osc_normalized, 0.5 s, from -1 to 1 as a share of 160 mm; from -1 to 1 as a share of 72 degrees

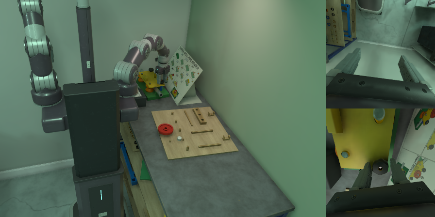R 469 -540 104, 0 -1 -100, 36 -93 1, 46. L 387 207 366, 0 0 -100, 0 100 0, 94. Base. Camera -1131 79 1082, 76 -31 -58, -32 -94 8

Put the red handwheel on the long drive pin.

[-0.050, 0.015, 0.185, -0.002, 0.000, 0.037, 0.11, 0.000, 0.000, 0.000, 0.000, 0.000, 0.000, -1.00, 0.000, 0.000, 0.000]
